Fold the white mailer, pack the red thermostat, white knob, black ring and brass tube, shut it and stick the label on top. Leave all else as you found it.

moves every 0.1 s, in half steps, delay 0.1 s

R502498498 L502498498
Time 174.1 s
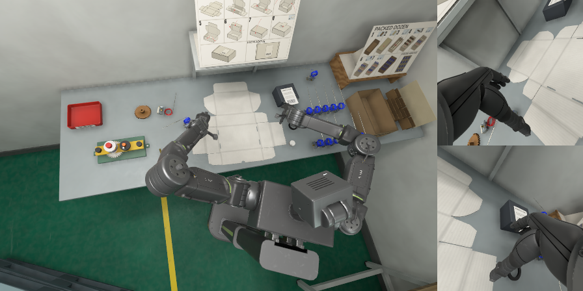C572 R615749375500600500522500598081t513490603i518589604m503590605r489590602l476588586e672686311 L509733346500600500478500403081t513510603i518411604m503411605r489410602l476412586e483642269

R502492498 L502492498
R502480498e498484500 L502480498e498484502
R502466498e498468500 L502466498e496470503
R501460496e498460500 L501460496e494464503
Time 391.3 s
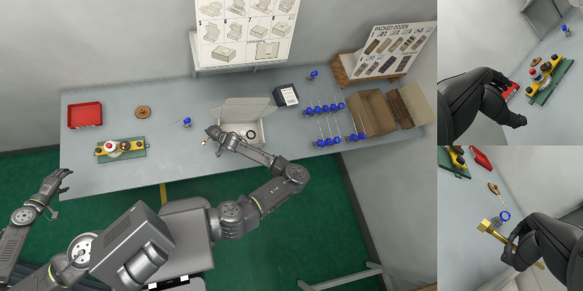C572 R521752342492598519434480573000t515529589i516546591m505538553r492536547l481535543e598690275 L364735275507593537483538409062t513498604i518424606m504424606r489423602l477425592e368675171

R622500564508570511500
R623500566508568511500
R623500566508568511500
R623502566506570509500
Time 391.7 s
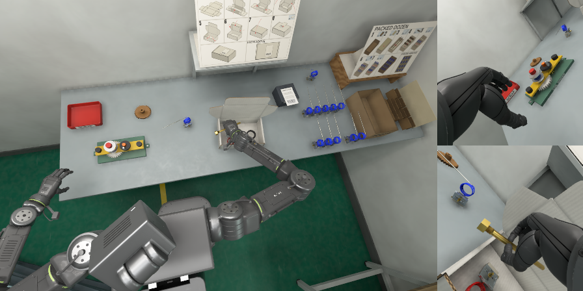C572 R541752353494597525468474591000t515529589i516546591m505538553r492536547l481535543e600689270 L364735275507593537483538409062t513498604i518424606m504424606r489423602l477425592e368675171

R602502554505558507500
R566500534505538505500
Re499498504
hold
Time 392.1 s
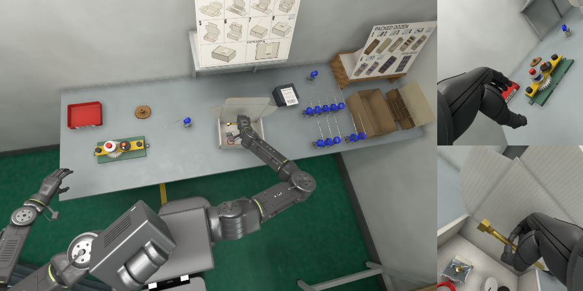C572 R554752361497596529493471596000t515529589i516546591m505538553r492536547l481535543e600689270 L364735275507593537483538409062t513498604i518424606m504424606r489423602l477425592e368675171

hold
hold
hold
R502526502496500499500
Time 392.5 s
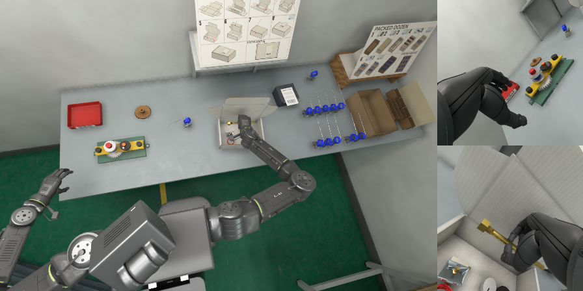C572 R555752361498596529494471595000t515529589i516545591m505538553r492536547l481535543e600689270 L364735275507593537483538409062t513498604i518424606m504424606r489423602l477425592e368675171

R503552506492498500500
R506572509487498498500
R506578509487496498500
R505580507
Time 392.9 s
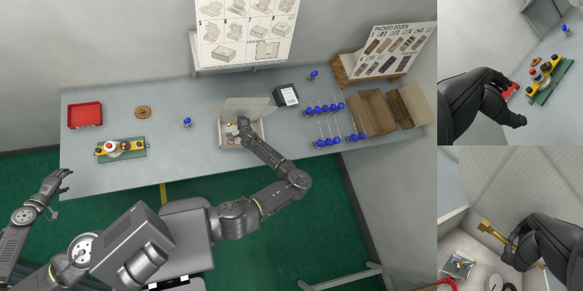C572 R555762362498597523493476597000t515529589i516546591m505538553r492536547l481535543e598694273 L364735275507593537483538409062t513498604i518424606m504424606r489423602l477425592e368675171

R503580504494498499500
R502580500t501510496i502489493
R502578498
R502562498
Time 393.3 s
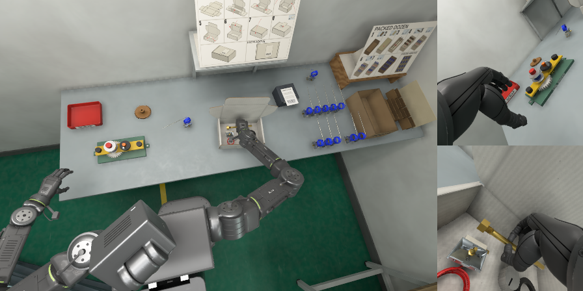C572 R556776363498598521492479598000t515529590i517545591m505538553r492536547l481535543e594701275 L364735275507593537483538409062t513498604i518424606m504424606r489423602l477425592e368675171

R502544498
R502524498
hold
hold
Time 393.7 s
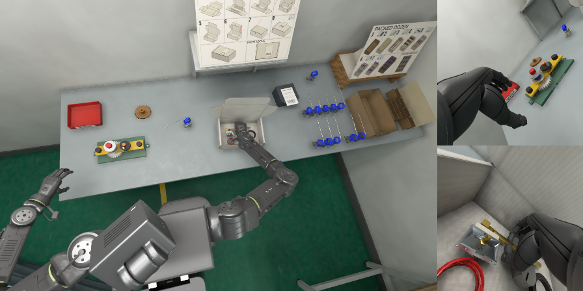C572 R556781363498598521492479598000t514529590i517545591m505538553r492536547l481535543e592705275 L364735275507593537483538409062t513498604i518424606m504424606r489423602l477425592e368675171

hold
Rt501507497i501491494
Rt500503499i500497498
Rt500499500i501500500
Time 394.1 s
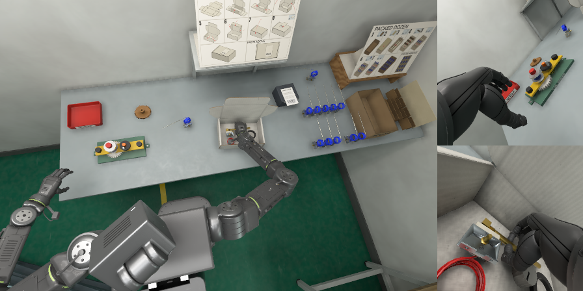C572 R556781363498598521492479598000t514529590i516546591m505538553r492536547l481535543e592705275 L364735275507593537483538409062t513498604i518424606m504424606r489423602l477425592e368675171

Rt500499500i501501500
Rt500498500i500502500
Rt500497500i500502500
Rt500494500i500507499m500500501r500499501l500499501
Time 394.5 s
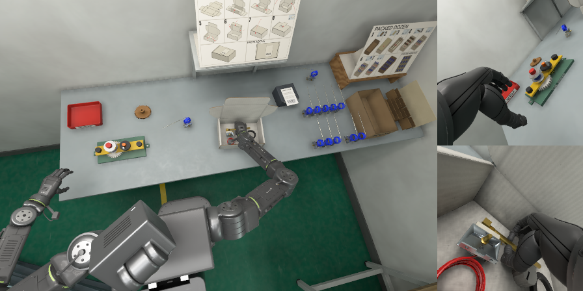C572 R556782363498598521492479598004t514526590i517548592m505538553r492536547l481535543e592705275 L364735275507593537483538409062t513498604i518424606m504424606r489423602l477425592e368675171

Rt500494500i499509499m500499505l500500502
Rt500497501i498507500m500498506r500500504l500499503
Rm500499506r500499504l501498505
R502494498i498502501m500500505r500499506
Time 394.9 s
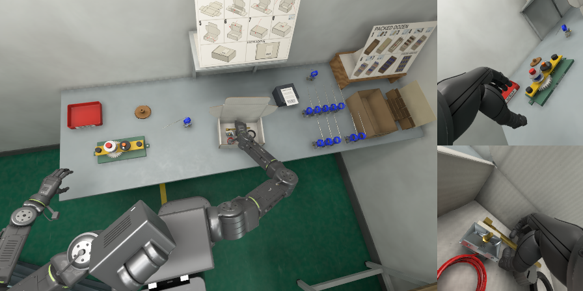C572 R556782363498598521492479597012t514522590i515556591m505536559r492535550l482534546e592705275 L364735275507593537483538409062t513498604i518424606m504424606r489423602l477425592e368675171

R501468496i499501500l500500502
R501438494r500500504l500500501
R500416490r500500502l500500501
R502406487i500499500l501499502
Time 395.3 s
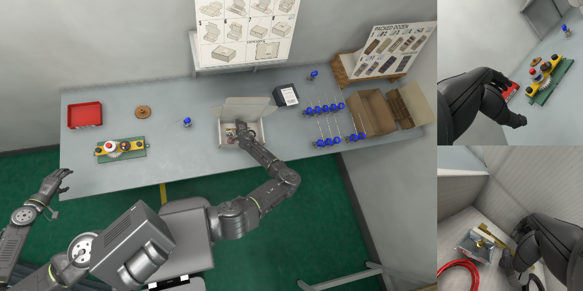C572 R556774362498598521492479597012t514522591i514557592m505537562r492534555l482533549e595700274 L364735275507593537483538409062t513498604i518424606m504424606r489423602l477425592e368675171

R502402489
R501402494
R501402496
R502408498
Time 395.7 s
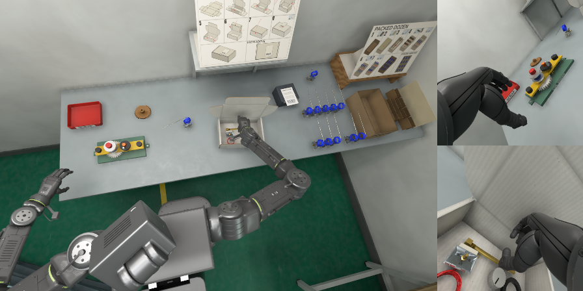C572 R556758361499598521492479597012t514522591i514557592m505537562r492534555l482532550e599691272 L364735275507593537483538409062t513498604i518424606m504424606r489423602l477425592e368675171

R502434498
hold
R500486498
hold
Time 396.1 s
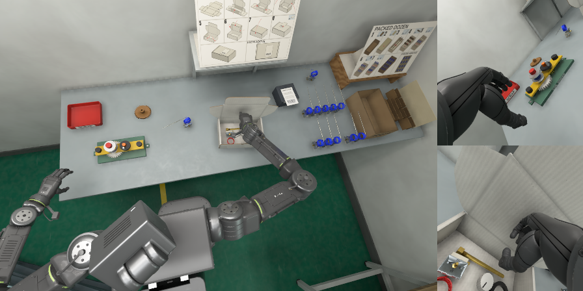C572 R556750361498598521492479598012t514522591i514557592m505537562r492534555l482532550e600688271 L364735275507593537483538409062t513498604i518424606m504424606r489423602l477425592e368675171

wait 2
Rt500500501i500501502m500500501
Rt501495507i499508508m500501510r500499504l500500501
Rt500483513i499519513m499508527r499501521l501498512
Rt500475512i502526510m498532539r497522542l499508532
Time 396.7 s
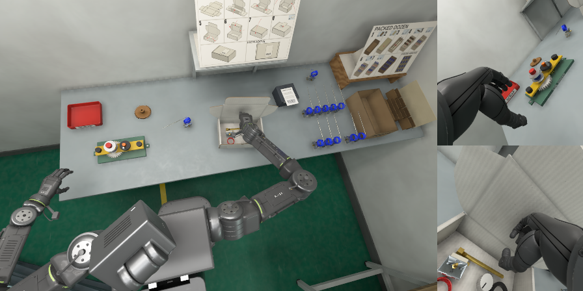C572 R556749361498598521492479597018t515519595i513562598m505536568r492533558l482532551e600687271 L364735275507593537483538409062t513498604i518424606m504424606r489423602l477425592e368675171

Rt500473505i503521504m499550531r497551541l494535539
Rt498483500i504512499m499544515r499551524l492552524
Ri502506499m500523502r500531505l495543505
Ri502504499m500510500r501513498l499523495
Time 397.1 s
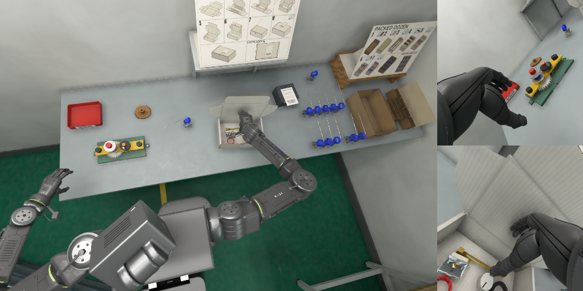C572 R556750361498598521492479598081t513491604i517587605m503584606r489580604l476571592e600687271 L364735275507593537483538409062t513498604i518424606m504424606r489423602l477425592e368675171

Rm500506500r500507499l501509496
Rm500506500l501505498
Rm500504499l500504498
hold
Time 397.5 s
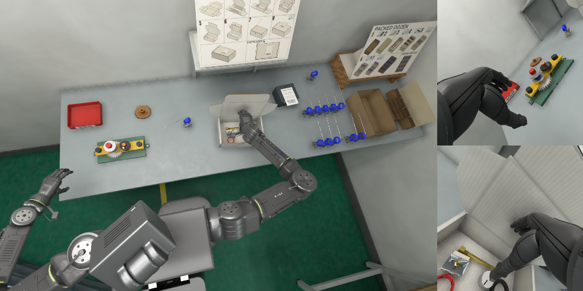C572 R556750361498598521492479597081t513490603i518590604m503590606r490590602l477587586e600687271 L364735275507593537483538409062t513498604i518424606m504424606r489423602l477425592e368675171

hold
hold
R480480467493496507500t500505501i500494501m500494500r500495500l500496502 L523470522493496485500t500494500i500505500m500505500r500505500l500505500
R455462437488492514500t500511501i500489501m500488500r500489500l500491505 L544446551486492470500t500489500i500510500m500511500r500511500l500510500
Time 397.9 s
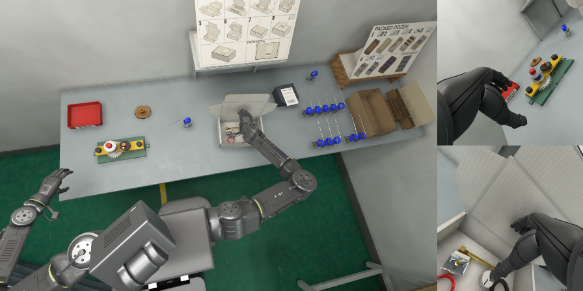C572 R555749360497598520492480598081t512491604i518588605m503590605r490589602l476587586e601687271 L364733276508593536484537409059t513497604i518425606m504425606r489424602l477427592e368674172

R439450414483488519500t500513501i500487501m500487500r500488500 L561446584483490463500t500488500i500511500m500512500r500511500
R433446405481488520500t500513500i500488500m500488500r500489500l500494503 L563466606483490463500t500499500i500499500m500500499r500505500l499501498
R429446404479488520500t500512500i500488500m500488500r500488500l501491502 L560490621486492468500t500489499i500505499m500503499r500504500l499500499
R425444406479486520500t500512500i500489500m500488500r500488500l501489502 L555506628488492472500t500499500i500503500m500503500
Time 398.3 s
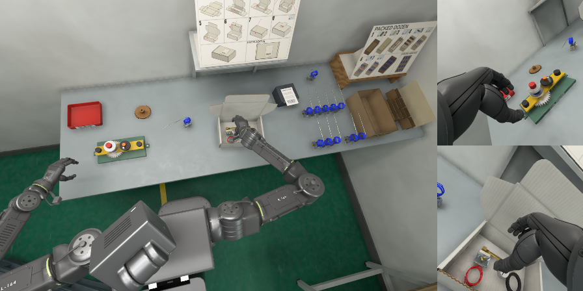C572 R544740346486598511487488598053t513507605i518571605m503574605r490573602l477577591e604680266 L374727291525593527495529404043t513487605i518432606m504432605r489434602l477433592e358663190

R413444419482486522500t500506500i500495500m500490500r500494500l500493501 L555516630491492475500t500497500i500505500l500502500
R403444437486486521500t500504500i500496500m500495500r500495500l500495500 L558522623494492477500t500491499i500505500m500502500
R389448464491488518500t500502500m500499500l500496500 L573528606494492481500t502476494i499512498m500505499
R382454488495490515500t501514498i500491499m500497500e468546565 L590532587495492483500t500501500i500501500m500501500
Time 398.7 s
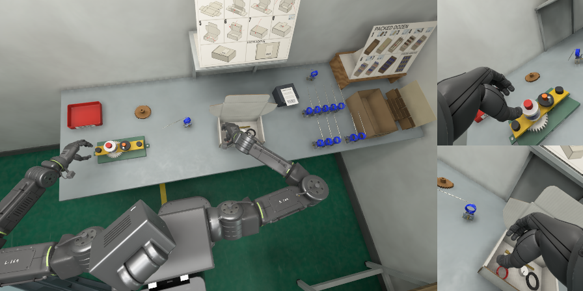C572 R528732335475597501481494598038t513514605i518565605m503565605r490565602l477567592e604679266 L385730311537590522502523403023t513475603i518441605m504438605r489436602l477435592e352674210

R378456509499492515500t500500499i500499500m500499500 L609536561495494487500
R375458520501492514500t500499500 L620538540496494489500
R376460524501492514500 L629538524496496489500m500499500
R376460522503492514500t500498501 L631538516496496489500i500499500
